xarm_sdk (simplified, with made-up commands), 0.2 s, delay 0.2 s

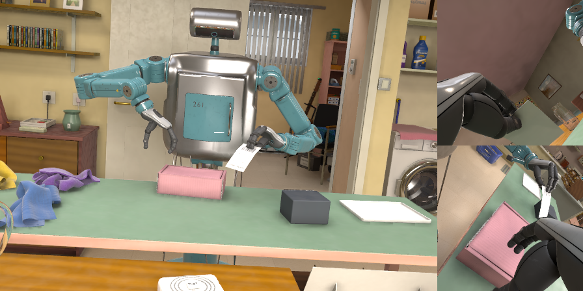R 424 -143 145, 0 -5 -100, 10 99 -5, 76, tips 15 1 124, 21 92 125, 4 92 125. L 460 179 181, 70 -55 -46, -36 29 -89, 0, tips 15 -43 124, 21 -54 125, 4 -53 125. Base. Camera 1995 152 460, -98 -5 -18, -7 99 8
right.set_servo_cartesian([424.3, -143.5, 144.7, -177.0, 0.0, 174.5])
right.set_gripper_position(673)
right.move_thumb(15.3, 1.1, 124.1)
right.move_index(21.2, 92.2, 125.2)
right.move_middle(3.9, 92.1, 125.3)
left.set_servo_cartesian([459.9, 179.5, 181.0, -117.4, 0.2, -128.1])
left.set_gripper_position(0)
left.move_thumb(15.1, -42.7, 123.7)
left.move_index(20.8, -53.6, 124.7)
left.move_middle(4.2, -53.3, 125.2)
base.move(0.0, 0.0, 0.0)

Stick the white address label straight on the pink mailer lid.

right.set_servo_cartesian([424.6, -143.2, 144.6, -177.0, 0.0, 174.5])
right.set_gripper_position(674)
right.move_thumb(15.3, 1.0, 124.1)
right.move_index(21.2, 92.4, 125.2)
right.move_middle(3.8, 92.3, 125.3)
left.set_servo_cartesian([440.0, 125.7, 182.0, -116.4, -0.1, -146.3])
left.move_thumb(16.0, -52.5, 120.0)
left.move_index(20.3, -46.1, 121.7)
left.move_middle(3.9, -49.5, 122.5)
